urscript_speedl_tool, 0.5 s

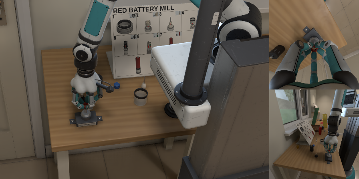R -92 1056 1054, 0 100 0, -99 0 -15, 20, tips 0 -17 146, 16 -6 146, 11 15 146, -11 15 146, -17 -5 147. Base. Camera 1149, 6 68 73, 100 -8 0

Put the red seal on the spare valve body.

speedl(in_tool([0.000, -0.002, 0.021, 0.00, 0.00, 0.00]), a=5)
rq_move(247)
set_thumb([0.000, 0.000, 0.000])
set_index([0.000, 0.000, 0.000])
set_middle([0.000, 0.000, 0.000])
set_ring([-0.002, 0.000, 0.000])
set_little([0.002, -0.002, -0.002])
set_base([0.000, 0.000, 0.000])
